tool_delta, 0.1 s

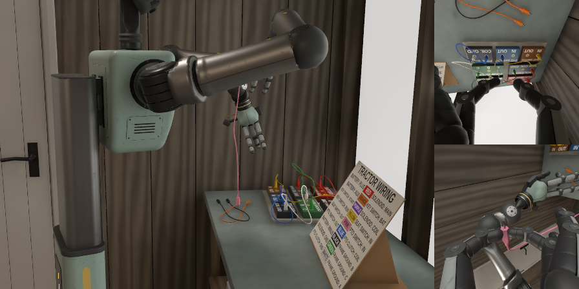R 138 49 1648, -24 46 85, 2 88 -47, 5, tips 0 -14 129, 23 81 143, 0 9 131, -23 81 143. L 155 334 1790, 35 93 14, 0 -15 99, 21, tips 0 20 145, 23 -103 129, 0 -18 147, -23 -101 131. Base. Camera 606, 0 19 98, 100 -1 0

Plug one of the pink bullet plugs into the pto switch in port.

R500500500500500500495t500503498i500500500m500494497r500500500 L500500500500500500501t500501500i500499499m500500500r500498498 B501505469
